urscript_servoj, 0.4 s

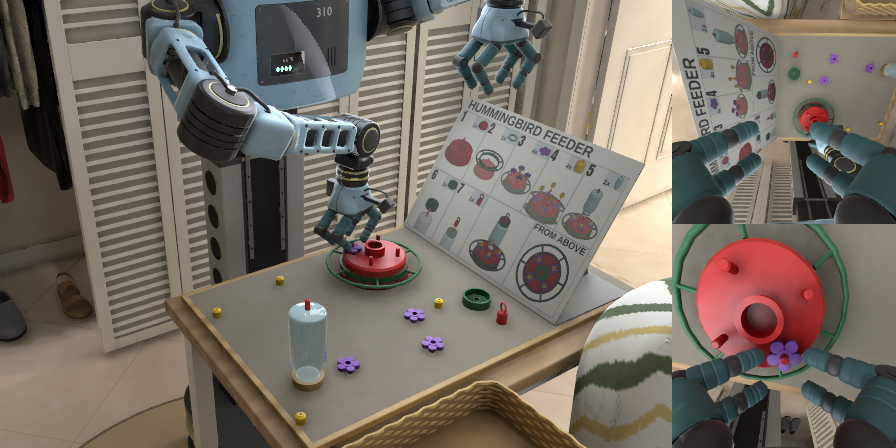R joints 78 15 -112 116 -111 76 -1, 278 -5 57, 0 -4 -100, 30 -95 4, 32, tips 19 -24 110, 19 24 109, -19 24 109, -19 -24 109. L joints 120 42 -98 101 -66 98 -31, 446 157 378, 0 0 -100, 0 -100 0, 45, tips 19 31 115, 19 -31 115, -19 -31 115, -19 31 115. Torso joints 727. Base. Camera 1225 -672 711, -73 50 -46, 55 83 1
servoj([1.3617, 0.2547, -1.9501, 2.0207, -1.9403, 1.3263, -0.0224]) # right
rq_move(181) # right
set_thumb([0.019, -0.024, 0.110]) # right
set_index([0.019, 0.024, 0.109]) # right
set_middle([-0.019, 0.024, 0.109]) # right
set_ring([-0.019, -0.024, 0.109]) # right
servoj([2.0858, 0.7330, -1.7078, 1.7556, -1.1579, 1.7078, -0.5458]) # left
rq_move(151) # left
set_thumb([0.019, 0.031, 0.115]) # left
set_index([0.019, -0.031, 0.115]) # left
set_middle([-0.019, -0.031, 0.115]) # left
set_ring([-0.019, 0.031, 0.115]) # left
set_torso([0.727])
set_base([0.000, 0.000, 0.0000])

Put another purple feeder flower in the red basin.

servoj([1.4488, 0.3969, -1.9121, 2.0142, -1.8439, 1.3094, -0.3445]) # right
set_thumb([0.019, -0.025, 0.110]) # right
servoj([2.0854, 0.7315, -1.7079, 1.7540, -1.1580, 1.7078, -0.5459]) # left
set_thumb([0.018, 0.031, 0.115]) # left
set_base([0.000, 0.000, 0.0001])
